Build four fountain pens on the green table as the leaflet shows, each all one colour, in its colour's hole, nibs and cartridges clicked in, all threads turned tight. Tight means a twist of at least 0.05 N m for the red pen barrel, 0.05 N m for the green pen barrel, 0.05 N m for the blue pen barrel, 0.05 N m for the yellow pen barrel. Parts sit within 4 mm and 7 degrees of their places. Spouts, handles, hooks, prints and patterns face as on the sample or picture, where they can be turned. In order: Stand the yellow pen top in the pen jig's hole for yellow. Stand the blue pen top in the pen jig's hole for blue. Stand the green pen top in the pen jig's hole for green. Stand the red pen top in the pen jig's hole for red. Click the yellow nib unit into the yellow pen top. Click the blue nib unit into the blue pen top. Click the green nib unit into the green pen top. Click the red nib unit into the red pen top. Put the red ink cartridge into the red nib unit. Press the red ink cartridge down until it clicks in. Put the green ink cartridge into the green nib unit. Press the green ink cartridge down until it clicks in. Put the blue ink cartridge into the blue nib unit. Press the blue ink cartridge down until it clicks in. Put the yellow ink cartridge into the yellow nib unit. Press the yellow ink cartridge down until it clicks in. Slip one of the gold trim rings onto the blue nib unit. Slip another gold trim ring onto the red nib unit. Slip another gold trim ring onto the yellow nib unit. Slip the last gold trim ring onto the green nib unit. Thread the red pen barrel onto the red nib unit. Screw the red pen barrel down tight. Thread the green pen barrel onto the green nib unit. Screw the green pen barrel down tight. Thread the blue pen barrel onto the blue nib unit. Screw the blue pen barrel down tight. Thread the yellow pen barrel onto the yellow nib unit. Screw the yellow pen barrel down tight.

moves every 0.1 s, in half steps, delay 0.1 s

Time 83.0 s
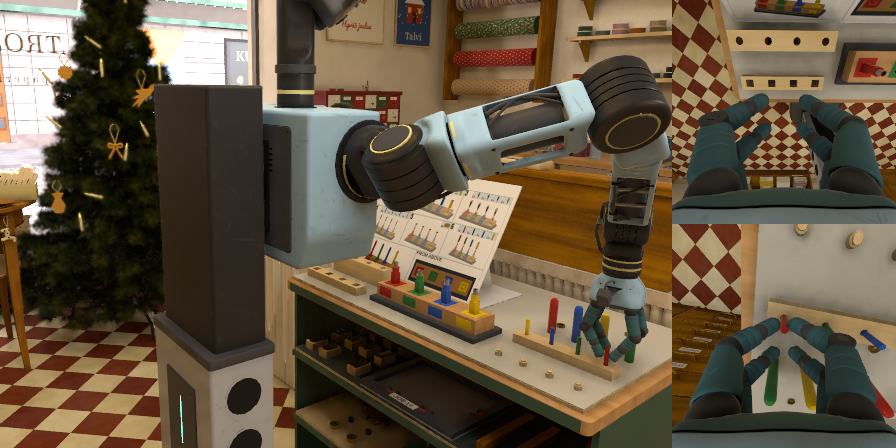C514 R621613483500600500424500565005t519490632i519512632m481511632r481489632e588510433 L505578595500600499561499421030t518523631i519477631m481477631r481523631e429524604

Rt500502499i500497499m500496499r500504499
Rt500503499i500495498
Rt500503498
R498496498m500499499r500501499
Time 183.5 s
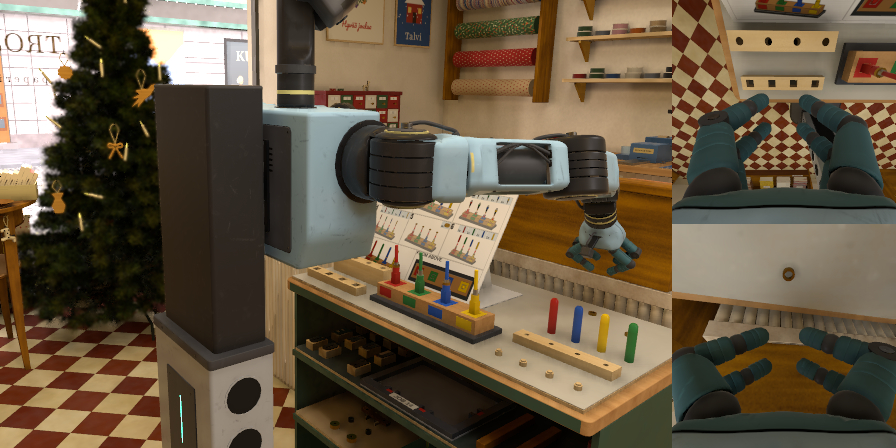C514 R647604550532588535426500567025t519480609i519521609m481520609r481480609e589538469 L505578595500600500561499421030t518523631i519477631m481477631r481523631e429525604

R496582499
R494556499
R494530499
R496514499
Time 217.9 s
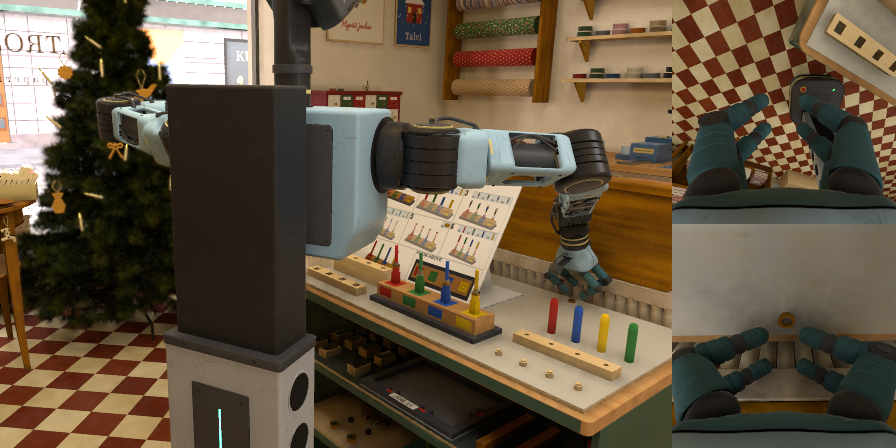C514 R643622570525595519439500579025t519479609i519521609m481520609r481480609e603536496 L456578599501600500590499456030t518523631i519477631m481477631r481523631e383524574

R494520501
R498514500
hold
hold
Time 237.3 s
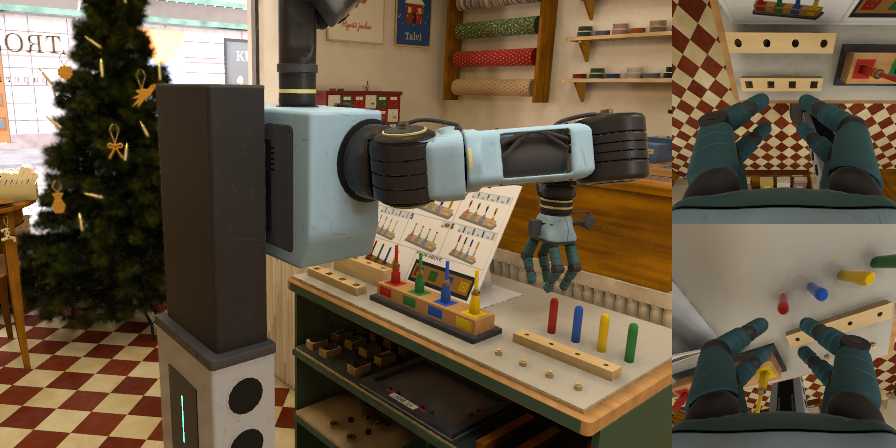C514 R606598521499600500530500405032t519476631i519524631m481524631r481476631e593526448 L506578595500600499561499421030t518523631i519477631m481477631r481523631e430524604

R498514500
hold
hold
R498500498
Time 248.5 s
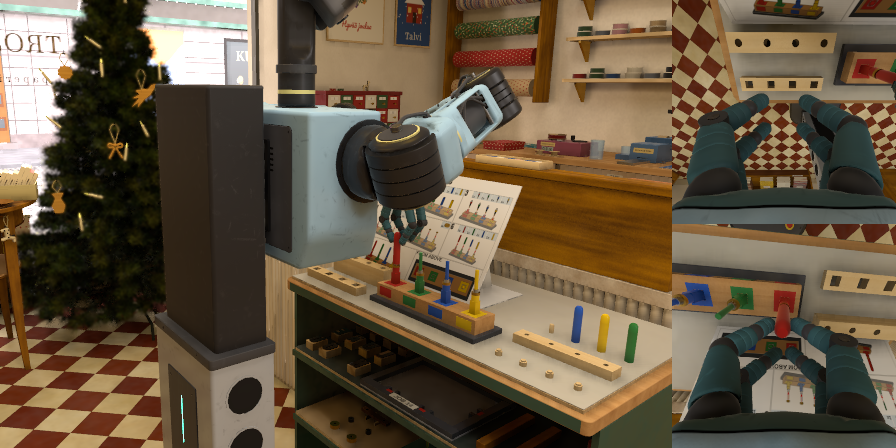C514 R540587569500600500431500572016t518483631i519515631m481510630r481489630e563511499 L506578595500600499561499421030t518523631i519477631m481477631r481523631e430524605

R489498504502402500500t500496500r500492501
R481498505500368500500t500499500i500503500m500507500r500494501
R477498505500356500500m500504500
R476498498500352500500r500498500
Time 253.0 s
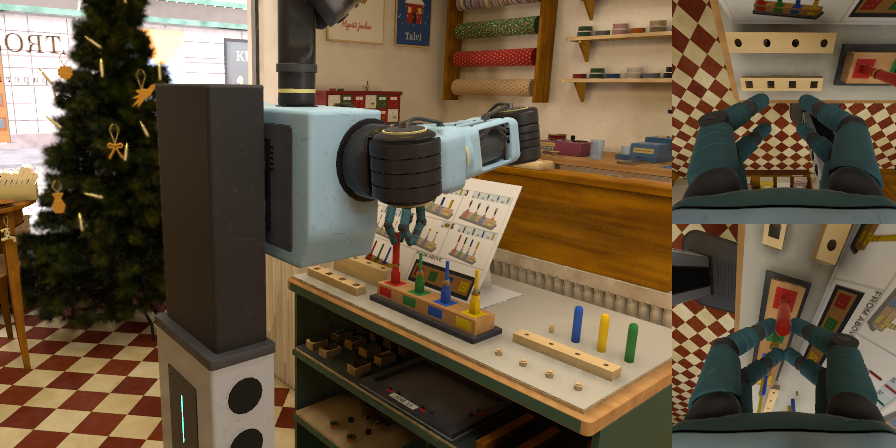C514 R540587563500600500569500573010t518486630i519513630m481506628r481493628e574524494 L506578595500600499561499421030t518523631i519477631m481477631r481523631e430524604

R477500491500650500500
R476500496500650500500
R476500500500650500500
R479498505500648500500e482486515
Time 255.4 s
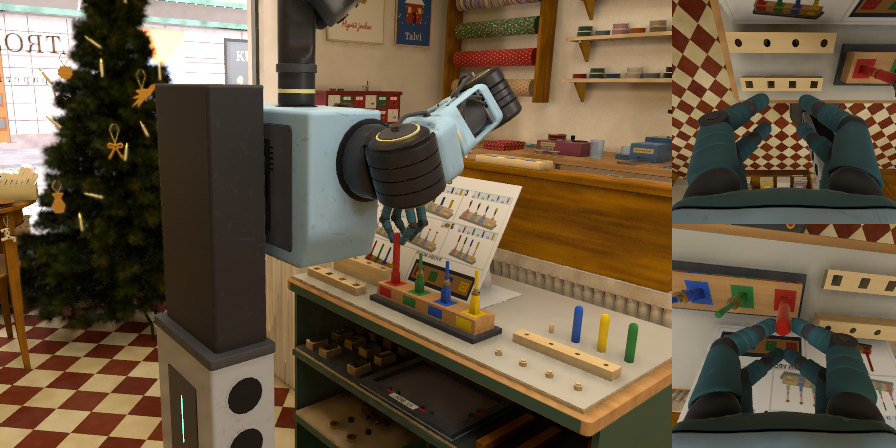C514 R540587569500600500432500573010t518487630i519513631m481506628r481493628e563511499 L506578595500600499561499421030t518523631i519477631m481477631r481523631e430524605

Rt500502500i500495498m500503501r500497501
R501498496502502500500t500501500i500498499m500501501r500499501
R501500496502506500500t500501499i500499500m500499499r500501499
Rt500499499i500502500m500500499r500499499
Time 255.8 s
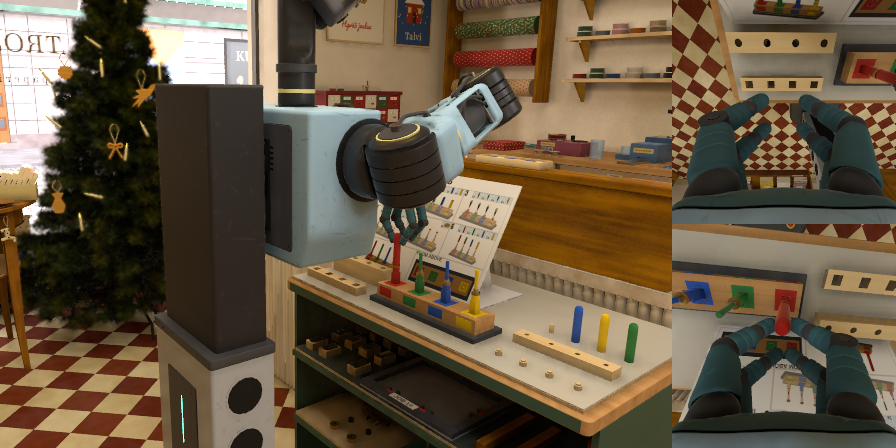C514 R540587569500600500432500573012t518485631i519514631m481508629r481491629e564511499 L506578595500600499561499421030t518523631i519477631m481477631r481523631e430524605

R498500498500500500500t500496500i500504500m500503500r500497500
R494498501500470500500t500496500i500504500m500504500r500496500
R489498504500422500500i500504500m500505501r500496501
R483498506500382500500m500507501r500494501
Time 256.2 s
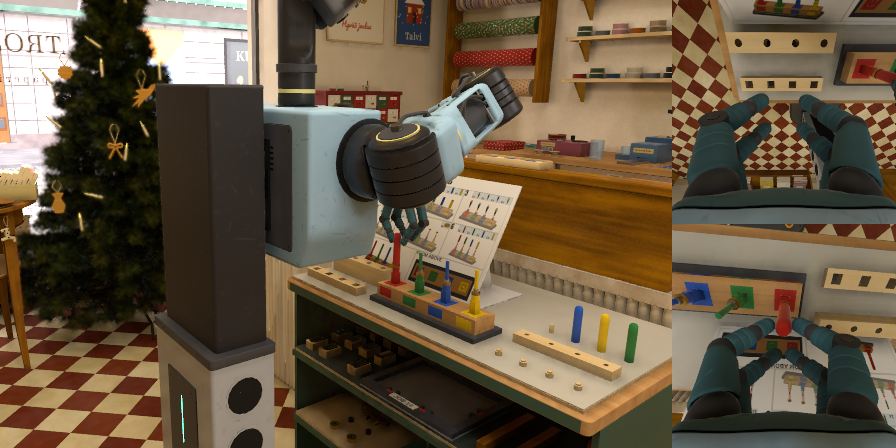C514 R540587569500600500427500569019t518482631i519517631m481510628r481489628e563512499 L506578595500600499561499421030t518523631i519477631m481477631r481523631e430524605

R479498505500360500500i500502500m500507502r500494502
R476498500500352500500t500499500m500507502r500494502
R476500496500350500500r500495502
R475500490500350500500m500503501
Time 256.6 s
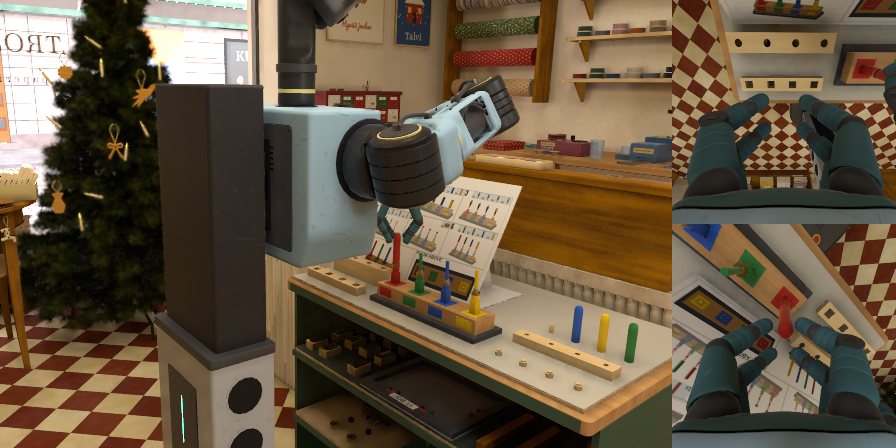C514 R536587570500600500400500496023t518481631i519519631m481517630r481483630e563515501 L506578595500600499561499421030t518523631i519477631m481477631r481523631e430524605

R478500487500350500500
R483498481500350500500
R485498478500350500500
R489498476500350500500m500501500
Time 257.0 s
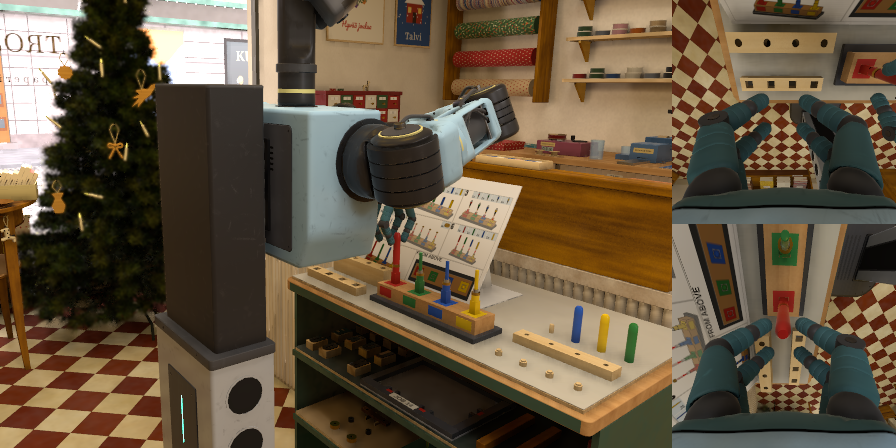C514 R533587568500600500439500421023t518480631i519520631m481519631r481480631e565518500 L506578595500600499561499421030t518523631i519477631m481477631r481523631e430524605

R494498475502350500500
R500500474500350500500
R506500475500352502500
R510500475500352500500
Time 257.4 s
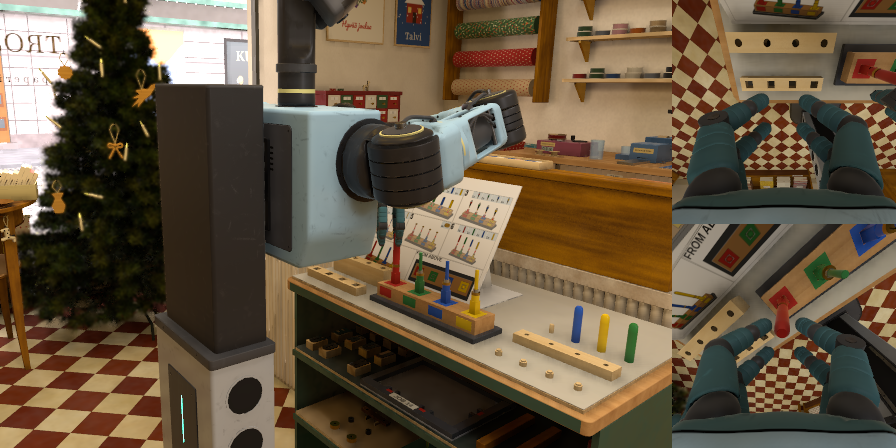C514 R532587565500600500522500402023t518480631i519520631m481520631r481480631e568520498 L506578595500600499561499421030t518523631i519477631m481477631r481523631e430524605

R513498478500352500500
R517498482500350500500
R520498485500350500500
R522500491500350500500
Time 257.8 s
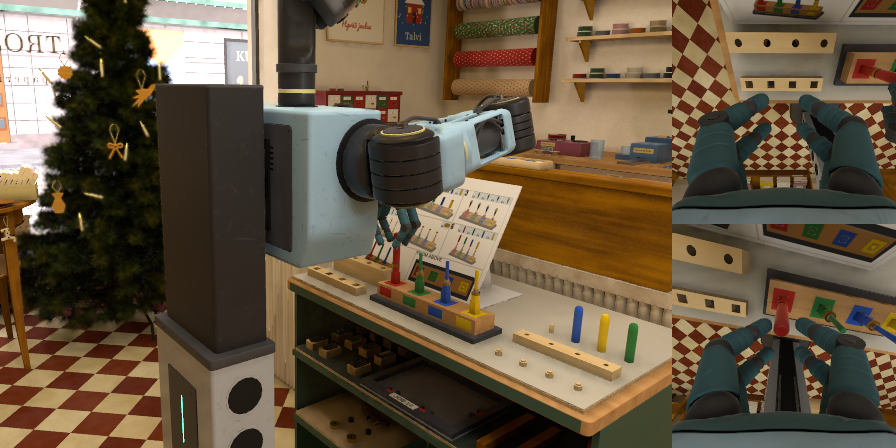C514 R534587562500600500588500453023t518480631i519520631m481520631r481480631e572522495 L506578595500600499561499421030t518523631i519477631m481477631r481523631e430524605

R523500495500350500500
R522500501500350500500
R523498506500350500500
R519498511500350500500
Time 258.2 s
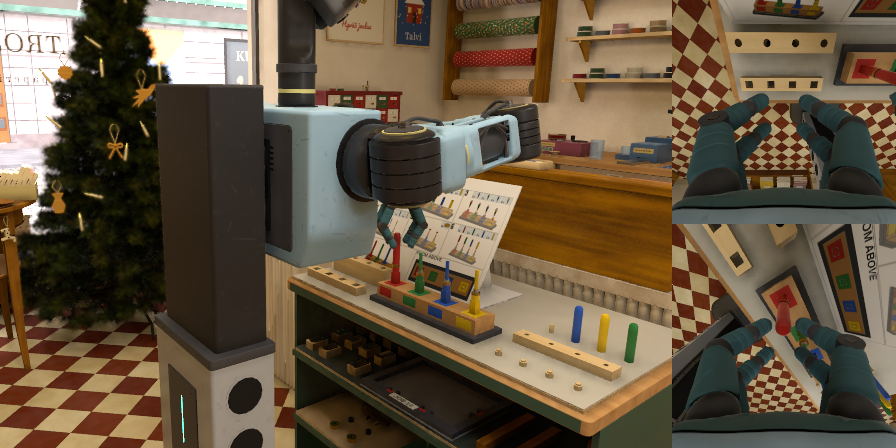C514 R538587561500600500593500537023t518480631i519520631m481520631r481480631e574524494 L506578595500600499561499421030t518523631i519477631m481477631r481523631e430524604

R516498515500350500500
R511500518500350500500
R507500519500350500500
R504500517500376500500
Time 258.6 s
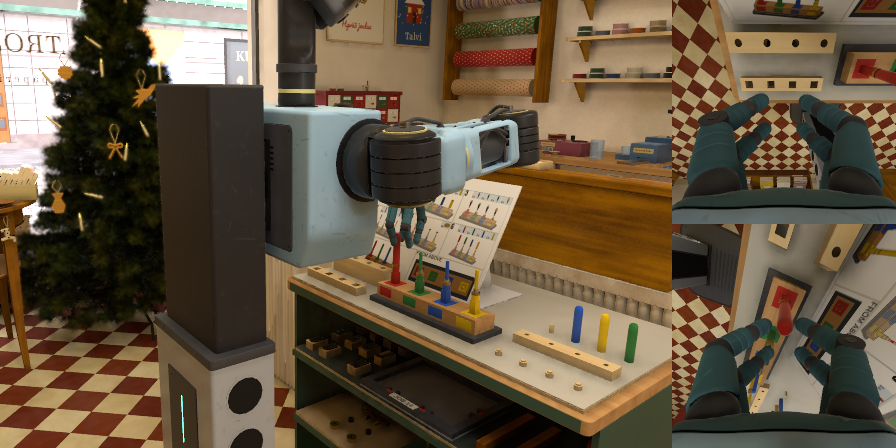C514 R541587564500600500531500595023t518480631i519520631m481520631r481480631e573527495 L506578595500600499561499421030t518523631i519477631m481477631r481523631e430524604

R500498510502422500500
R500498502
hold
R499500496500498500500
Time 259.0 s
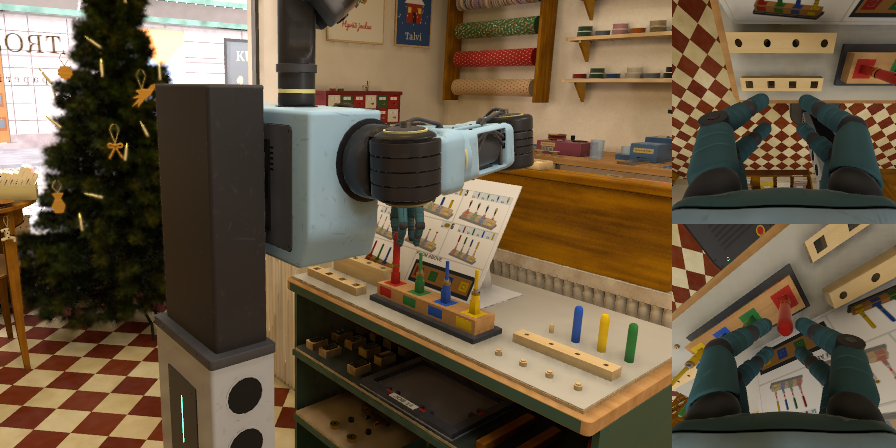C514 R541587566500600500487500599023t518480631i519520631m481520631r481480631e572527496 L506578595500600499561499421030t518523631i519477631m481477631r481523631e430524605

hold
hold
R500498498500496500500t500504500i500495500m500496500r500505500
R500498498500492500500
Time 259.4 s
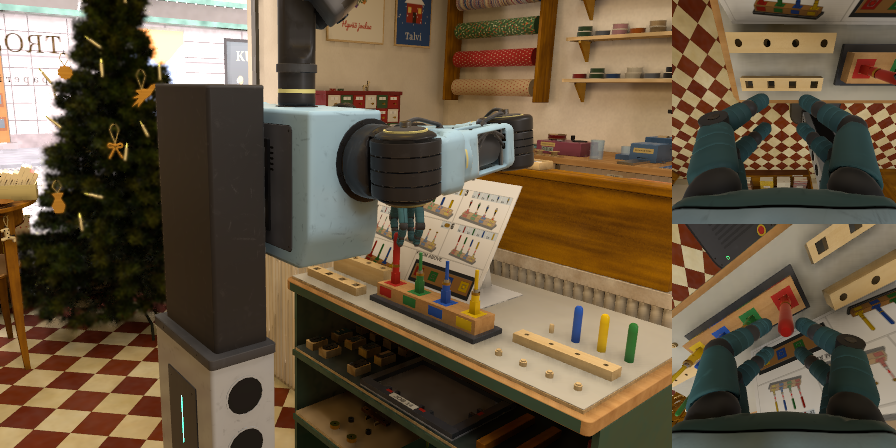C514 R541587566500600500486500599022t518481631i519519631m481520631r481481631e572527496 L506578595500600499561499421030t518523631i519477631m481477631r481523631e430524605

Rt500504500i500495500m500496500r500505500
Rt500504500i500496500m500496500r500504500
R499498496500508500500t500501500i500497499m500497499r500504499
R499498494500524500500t500504499i500492497m500493498r500508497
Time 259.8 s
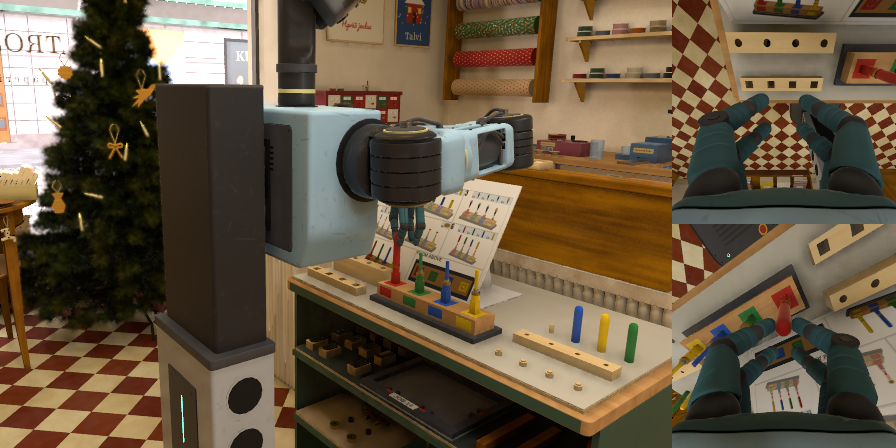C514 R541587567500600500483500599014t518485631i519515631m481515631r481487631e572527496 L506578595500600499561499421030t518523631i519477631m481477631r481523631e430524605

R500498488500564500500t500505498i500490496m500492497r500508496e505490493
R499500480500604500500t500504499i500494498m500496499r500504498
R493498477500632498500t500505498i500493498m500497499r500503499
R489500476500644500500t500506498i500491497m500497499r500503499
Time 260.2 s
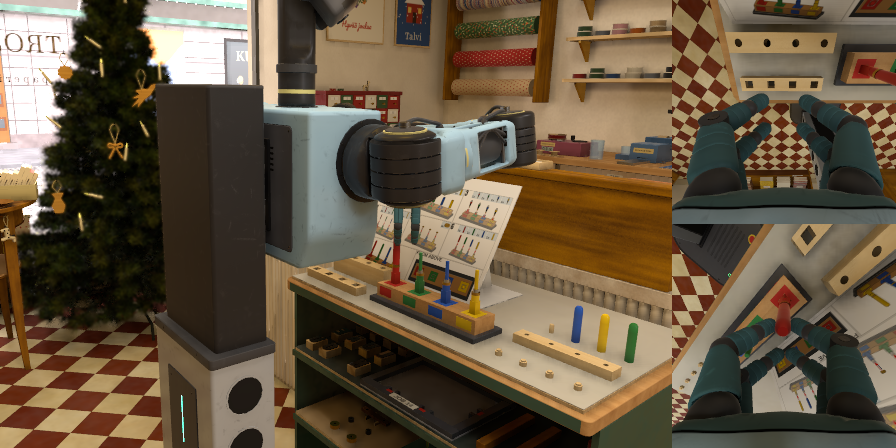C514 R541587564500600500532500595012t518485631i519513631m481509629r481493628e573526495 L506578595500600499561499421030t518523631i519477631m481477631r481523631e430524605

R485498478500648500500i500490497m500496499r500504499
R483498481500650500500t500507497i500488495m500495498r500505498
R480498485500650500500t500508497m500495498r500505498
R477500491500648500500i500488495
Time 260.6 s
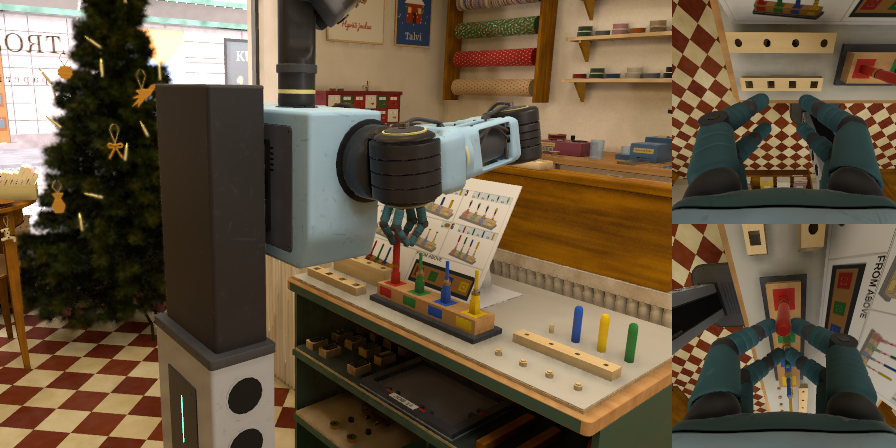C514 R538587561500600500593500537011t518486630i519513631m481508628r481495628e573524494 L506578595500600499561499421030t518523631i519477631m481477631r481523631e430524604

R476500496500648500500
R476500500500648500500
R477498505500650500500e482484515
R480498509500650500500e479484517
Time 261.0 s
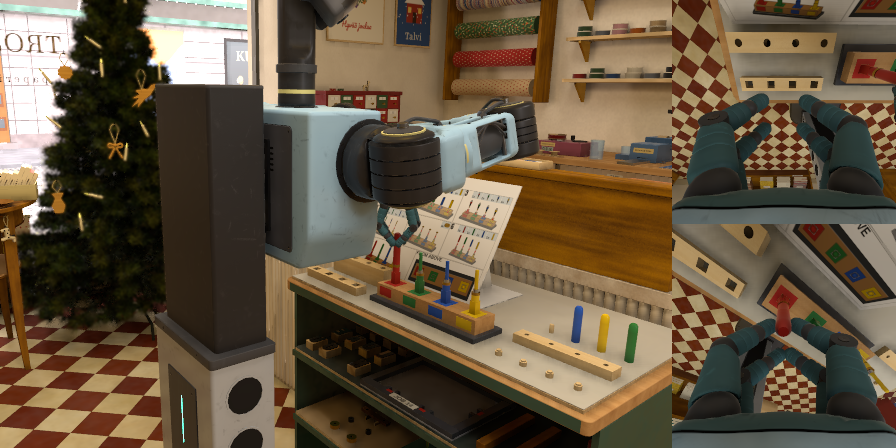C514 R535587561500600500593500464011t518486630i519513631m481507628r481495628e572523495 L506578595500600499561499421030t518523631i519477631m481477631r481523631e430524605

R484498514500650500500e477482517
R487500516500648500500
R493500519500648500500
R497500520500648500500
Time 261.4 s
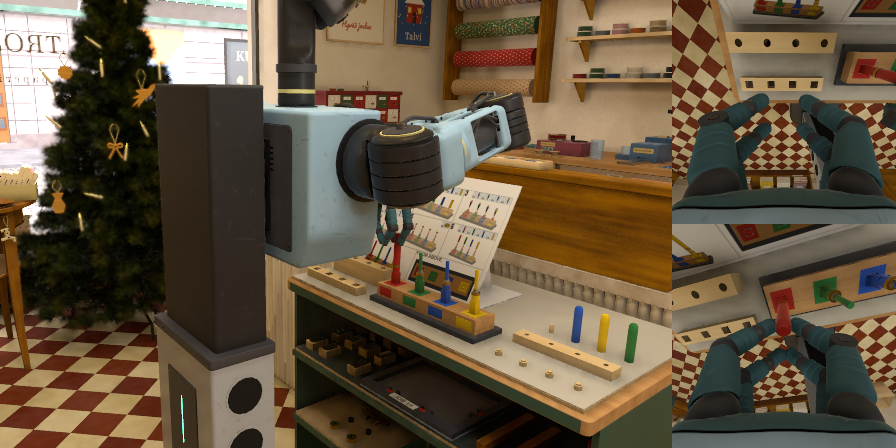C514 R532587565500600500522500403011t518486630i519513631m481507628r481495628e568519498 L506578595500600499561499421030t518523631i519477631m481477631r481523631e430524605

R503498521500648498500
R505498519500648498500
R511498518500650500500
R514498514500650500500
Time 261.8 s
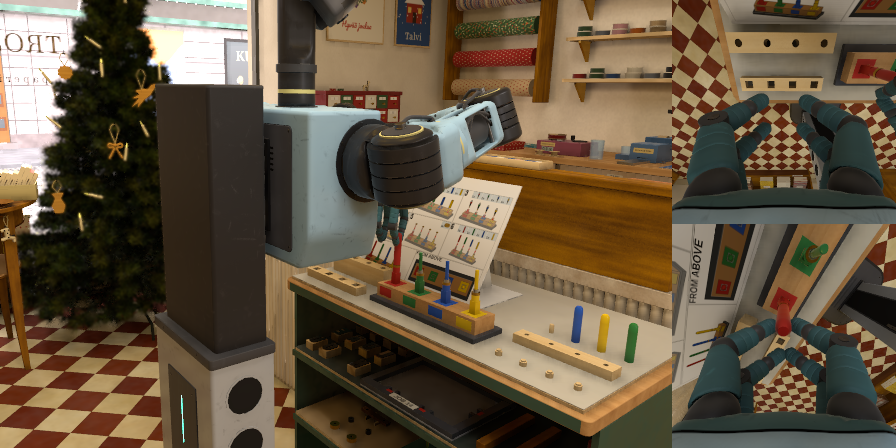C514 R533587569500600500440500420011t518486630i519513631m481507628r481495628e565518500 L506578595500600499561499421030t518523631i519477631m481477631r481523631e430524605

R519498511500648500500
R521500505500648500500
R522500499500648500500
R523498495500648498500
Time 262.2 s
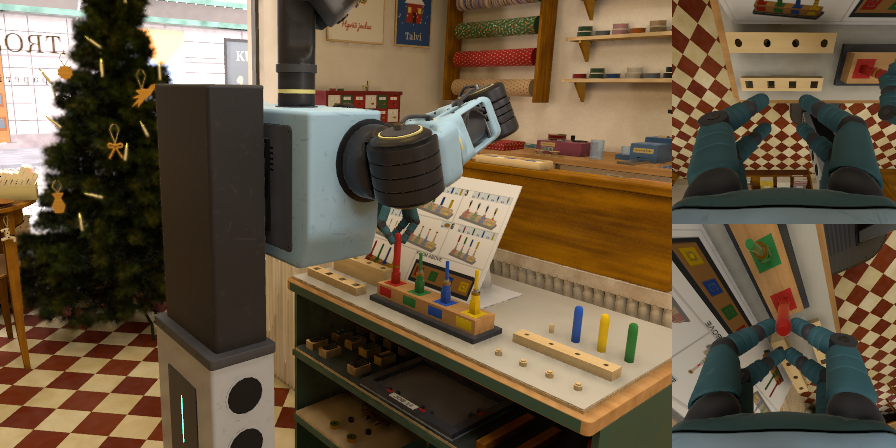C514 R536587570500600500400500493011t518486630i519513631m481507628r481495628e564516500 L506578595500600499561499421030t518523631i519477631m481477631r481523631e430524605

R522498491500648498500
R520498489500640500500
R514498490500602500500
hold
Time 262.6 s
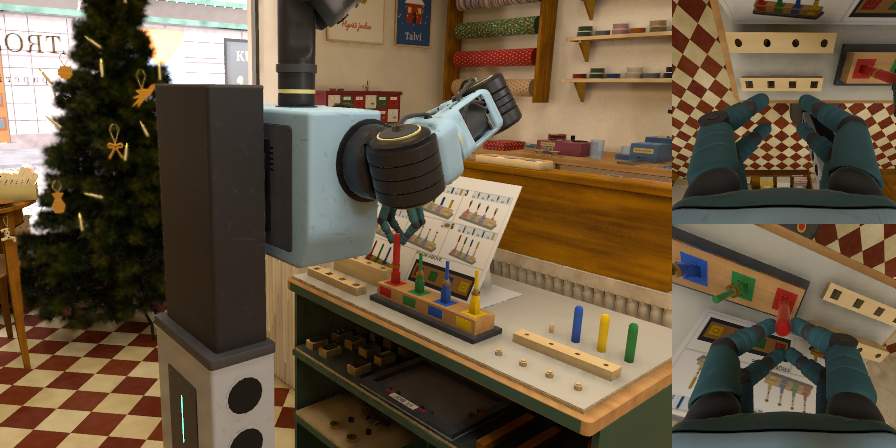C514 R540587569500600500425500567011t518486630i519513631m481507628r481495628e564513499 L506578595500600499561499421030t518523631i519477631m481477631r481523631e430524605

hold
hold
hold
R501498496502504500500t500505498i500491496m500496498r500503498
R501498494502508500500t500502500i500497499m500499500r500501500
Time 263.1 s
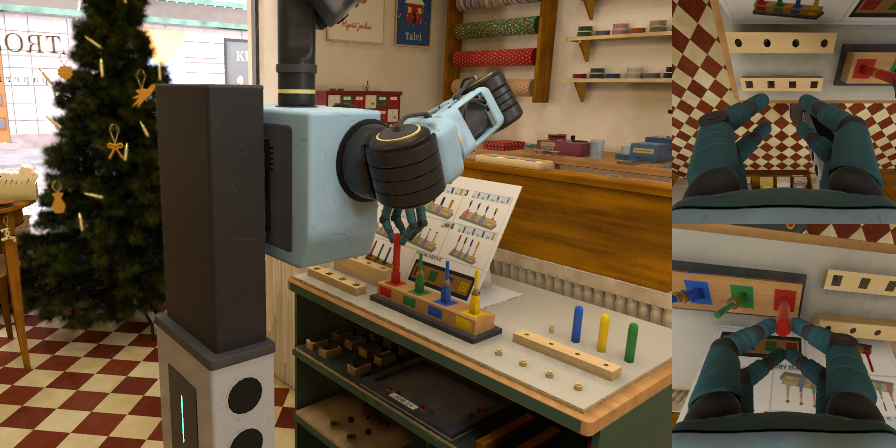C514 R540587569500600500431500572011t518486630i519513631m481507628r481495628e564512499 L506578595500600499561499421030t518523631i519477631m481477631r481523631e430524605

R501498496500504500500t500499500i500501500m500501500r500499500
R498500498500490500500t500497500i500503500m500503500r500497500
R491500503500448500500t500495500i500505500m500505500r500495500
R487498506500406500500
